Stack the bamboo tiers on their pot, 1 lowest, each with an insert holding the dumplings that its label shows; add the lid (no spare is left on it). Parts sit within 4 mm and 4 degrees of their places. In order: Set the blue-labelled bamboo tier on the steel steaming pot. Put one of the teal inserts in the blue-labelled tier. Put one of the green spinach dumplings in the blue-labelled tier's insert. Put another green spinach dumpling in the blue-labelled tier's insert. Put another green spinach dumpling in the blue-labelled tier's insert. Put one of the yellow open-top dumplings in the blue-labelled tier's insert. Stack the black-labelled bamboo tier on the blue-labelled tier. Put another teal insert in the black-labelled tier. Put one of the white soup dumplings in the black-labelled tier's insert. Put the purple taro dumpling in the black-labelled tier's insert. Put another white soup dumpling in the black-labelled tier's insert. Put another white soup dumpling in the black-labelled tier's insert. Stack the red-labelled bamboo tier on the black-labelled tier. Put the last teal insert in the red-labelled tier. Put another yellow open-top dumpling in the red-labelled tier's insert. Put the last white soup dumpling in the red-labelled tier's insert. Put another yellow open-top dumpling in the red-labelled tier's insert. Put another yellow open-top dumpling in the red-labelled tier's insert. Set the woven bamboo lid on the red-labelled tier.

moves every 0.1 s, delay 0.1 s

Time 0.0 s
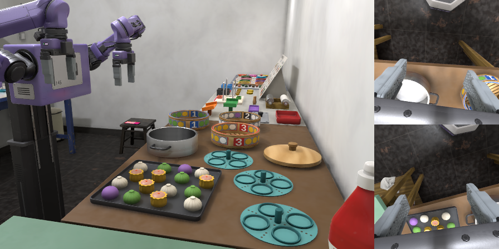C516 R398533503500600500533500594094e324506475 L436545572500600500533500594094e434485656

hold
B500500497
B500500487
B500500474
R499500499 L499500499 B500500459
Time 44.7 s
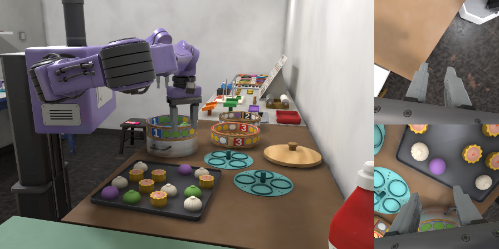C516 R499568477500600501408501460054e473511399 L472555609500600500401500484029e402536638

R510528437499491500500
R509530438499491500500
R509532440499491500500
R509533445499491500500
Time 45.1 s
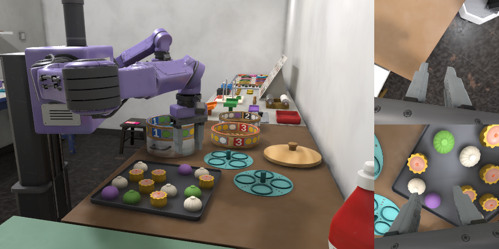C516 R502578455500600501414501450054e460520385 L472555609500600500401500484029e402536638

R508532452499492500500
R506528465
R503521478499497500500
R502512489
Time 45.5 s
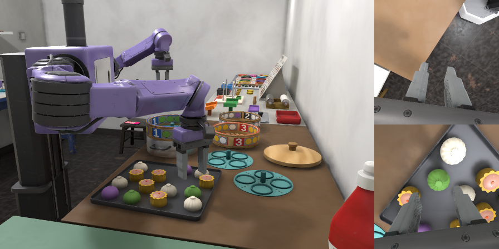C516 R505588440500600500418500443054e449524378 L472555609500600501401500484029e402536638

R501505496500499500500
hold
hold
hold
R499510500e499507501
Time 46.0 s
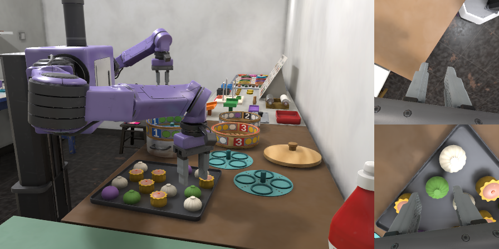C516 R505590438500600500419500442054e447525378 L472555609500600501401500484029e402536638

R498520501
R498527501
R499525500
R500518500
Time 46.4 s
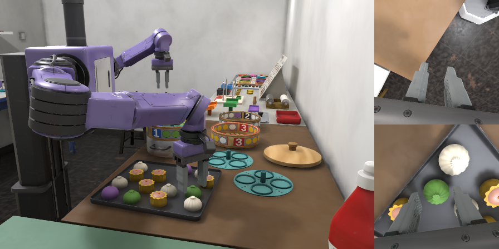C516 R505597438500600500419500442054e447528378 L472555609500600501401500484029e402536638

R500511500
R500505500500500499500
hold
hold
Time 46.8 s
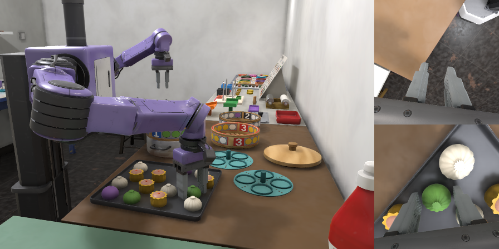C516 R505601438500600500419500442054e448529378 L472555609500600501401500484029e402536638

R500500500500500500497
R500500500500500500496
hold
R500499500500500500497
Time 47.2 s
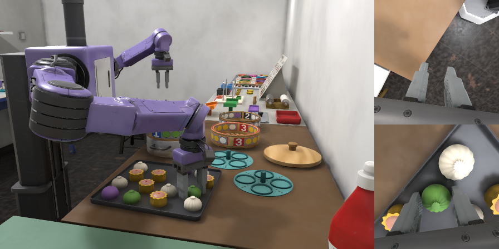C516 R505601438501600500419501442050e448529378 L472555609500600501401500484029e402536638

hold
R500499500500500500497
R500500500
hold
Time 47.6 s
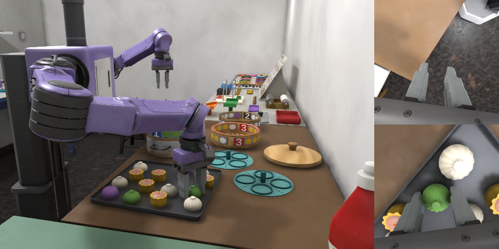C516 R505601438501600500419501442044e448529378 L472555609500600501401500484029e402536638

R500500500500500500497
hold
R500499500
R500494500
R500486500
R500472500500500500497
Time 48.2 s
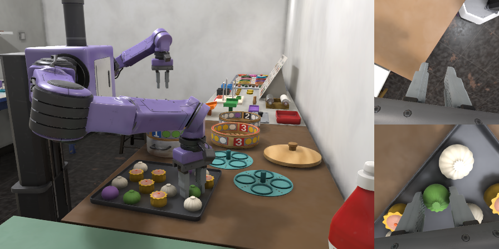C516 R505600438501600500419501442041e448529378 L472555609500600501401500484029e402536638

R499460502500500500496
R497454511
R495455522
R491461538e523489512
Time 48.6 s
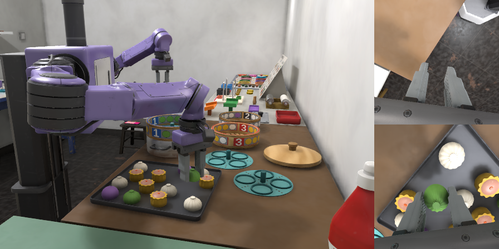C516 R504587440501600500419501442038e447525377 L472555609500600501401500484029e402536638

R489466550500501500500
R487472558
R486476561500501500500
R485480562e542482535
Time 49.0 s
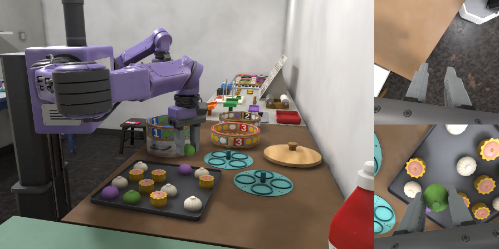C516 R501575456501600500418501442038e456521382 L472555609500600501401500484029e402536638

R485483563500501501500e542483540
R485486564e541483546
R486487565e538482549
R485489565501501500500e534483553
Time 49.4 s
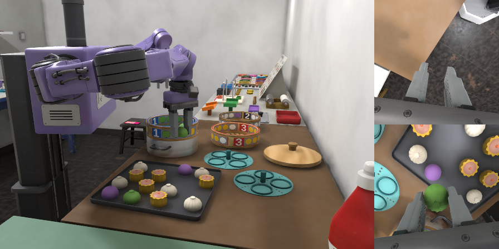C516 R496569478500600499418500443038e471514396 L472555609500600501401500484029e402536638

R485491565e530484556
R485493565501502500500e526486559
R485494566e522488562
R485496566e517489563
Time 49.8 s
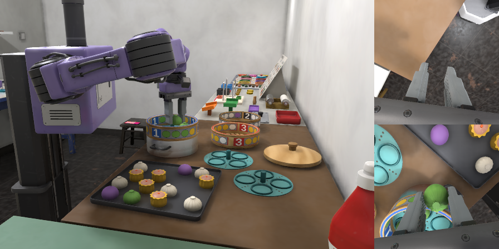C516 R491566500500600499417500445038e482508415 L472555609500600501401500484029e402536638

R485497566501501500500e512491564
R486499566e508495565
R486501565e504499564
R487504562501501499500e500502561
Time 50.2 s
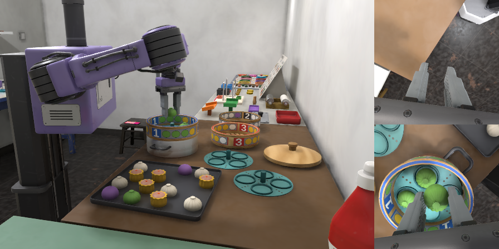C516 R486565523500600499416499446038e487505437 L472555609500600501401500484029e402536638

R488506557e496503556
R491506544e495504542
R494505530e496505528
R497503515
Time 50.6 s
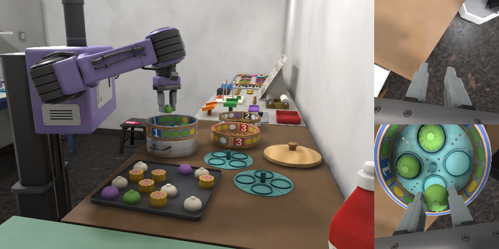C516 R481567541501600499416500446038e487505457 L472555609500600501401500484029e402536638

hold
R501500501
hold
hold
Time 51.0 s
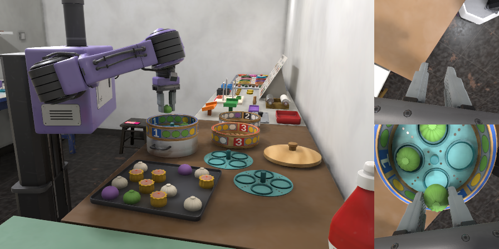C516 R481568544501600500416501446038e486506461 L472555609500600501401500484029e402536638

R500510500
R500520500501501501500
R500529499
R501531499e504518501
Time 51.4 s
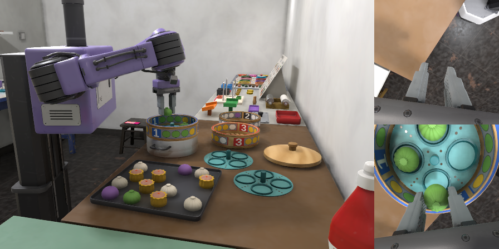C516 R481571544500600500415500447038e486507461 L472555609500600501401500484029e402536638

R501528500500500500500e503517503
R500524500e502515503
R500517500e501510503
R499512500e501508501
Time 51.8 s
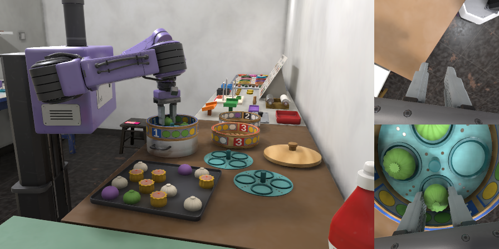C516 R481581544500600500415500447038e487513461 L472555609500600501401500484029e402536638

R500506500
R500503500500500500512
hold
hold
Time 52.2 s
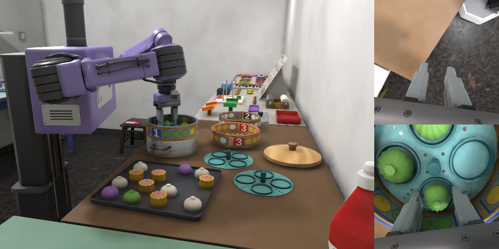C516 R481583544500600500415500447050e488515461 L472555609500600501401500484029e402536638

hold
R500498500
R500493499
R500485499
R500470498
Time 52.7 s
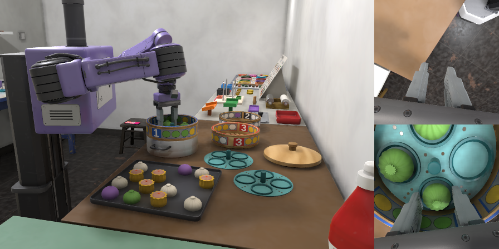C516 R481582544500600500415500447050e488515461 L472555609500600501401500484029e402536638

R502458495500499500504e498479491
R506454483500498500500
R511458470500496500500
R517470455500494500500e503488454
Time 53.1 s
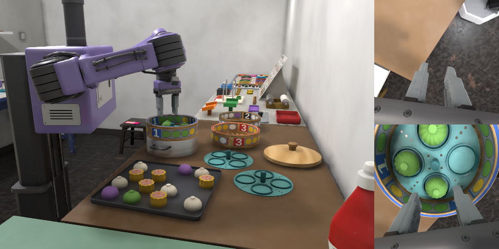C516 R482569541500600500416500446054e487508459 L472555609500600500401500484029e402536638

R521481444500492500500e503497444
R523493438500491500500e502507439
R524501435499491500500e498510438
R523508436499491500500e495516440
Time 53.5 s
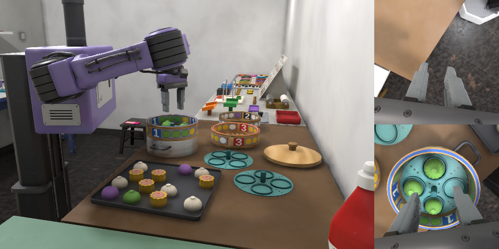C516 R489562523500600501421501438054e488506441 L472555609500600500401500484029e402536638

R523512436499491500500
R523516437499491501500
R523519437499491501500e483522444
R523521437499491500500e480525448
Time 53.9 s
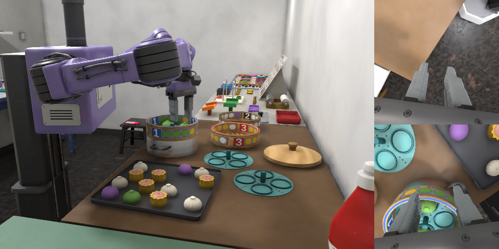C516 R497566501500600501428501430054e485511420 L472555609500600500401500484029e402536638

R523523438499491500500e477526451
R523524439499491500500e474526454
R522526440499491500500
R521528441499491500500
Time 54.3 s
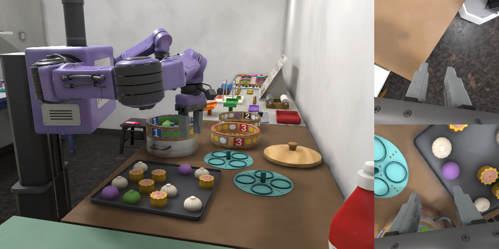C516 R505574480500600501436500423054e477520403 L472555609500600500401500484029e402536638

R521529442499492500500
R520530446500493500500
R518529451500493500500e476517479
R513525464e482515485
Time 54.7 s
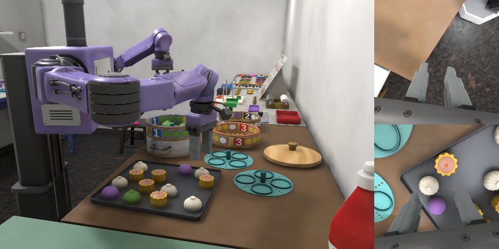C516 R512584461500600501444500417054e467526391 L472555609500600500401500484029e402536638

R508519477499497499500
R503512490
R501505497
R500501500500500500500
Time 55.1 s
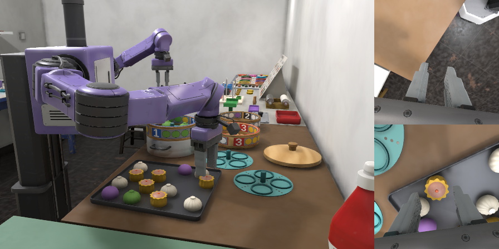C516 R515590453500600500447500415054e463531387 L472555609500600501401500484029e402536638

hold
hold
R500510499
R500521499500499500500
R500527499
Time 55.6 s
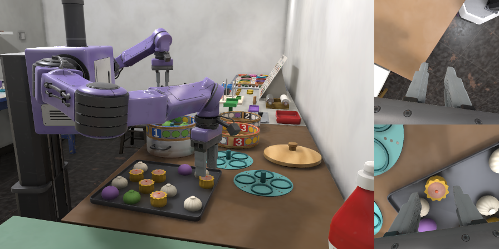C516 R515591453500600500447500415054e462531387 L472555609500600501401500484029e402536638

R500525500
R500518500
R500512500
hold
